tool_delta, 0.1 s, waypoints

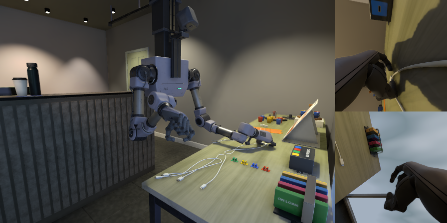R 39 209 589, -10 73 -67, 93 -18 -33, 16, tips 16 25 108, 23 68 109, 5 44 74, -11 40 66, -27 38 59. L 671 414 1105, 47 66 58, -84 13 53, 15, tips 15 -25 108, 23 -68 109, 5 -44 75, -11 -40 66, -27 -38 59. Base. Camera 1239, 0 16 99, 100 0 0

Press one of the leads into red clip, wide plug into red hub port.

R500500499500500500499t500500500i500500500m500499500r500500500l500500500 L492502511500500500501t500500500i500499501m500500500r500500500l500500501 B500500500
